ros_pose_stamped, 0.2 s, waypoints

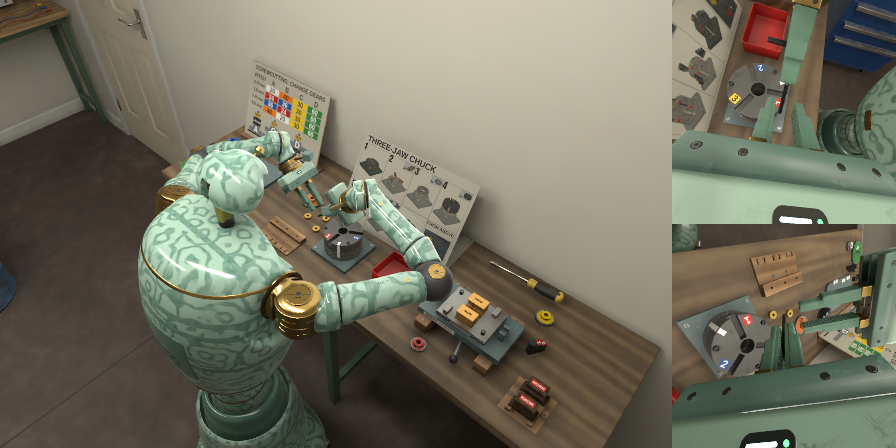R 427 17 196, -2 69 -72, 0 72 69, 5. L 426 70 194, 0 -71 -70, -100 0 0, 22. Base. Camera -298 -771 1212, 49 51 -71, 70 -72 -3
right_pose: {position: {x: 0.4273, y: 0.0173, z: 0.1957}, orientation: {x: 0.004, y: -0.928, z: -0.372, w: 0.007}}
right_gripper: {position: 0.0045}
left_pose: {position: {x: 0.4257, y: 0.0695, z: 0.1940}, orientation: {x: 0.654, y: -0.651, z: 0.274, w: 0.272}}
left_gripper: {position: 0.0216}
base: {forward: 0.0000, left: 0.0000, turn_left: 0.000}

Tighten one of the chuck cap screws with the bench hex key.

right_pose: {position: {x: 0.4328, y: -0.0010, z: 0.1856}, orientation: {x: 0.008, y: -0.970, z: -0.242, w: 0.006}}
right_gripper: {position: 0.0004}
left_pose: {position: {x: 0.4192, y: 0.1151, z: 0.2124}, orientation: {x: 0.654, y: -0.651, z: 0.273, w: 0.272}}
base: {forward: 0.0000, left: -0.0001, turn_left: 0.000}
